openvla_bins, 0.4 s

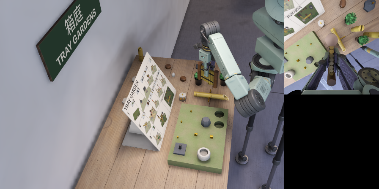R 323 -109 1537, 11 71 70, 73 -53 43, 10. Base. Camera 2091, -10 -71 -69

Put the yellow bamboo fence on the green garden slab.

78 191 96 138 193 191 0 128 128 128
